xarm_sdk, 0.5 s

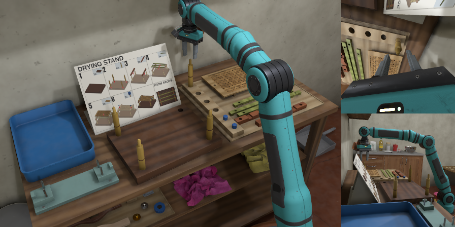R 869 -51 207, 0 0 -100, 91 40 0, 45. Base. Camera -347 675 975, 70 -35 -62, -48 -88 -4
arm.set_servo_cartesian([868.7, -51.2, 206.8, -179.9, 0.0, 113.8])
arm.set_gripper_position(346)
base.move(0.0, 0.0, 0.0)

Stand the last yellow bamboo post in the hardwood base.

arm.set_servo_cartesian([868.8, -51.1, 145.2, -179.9, 0.0, 113.8])
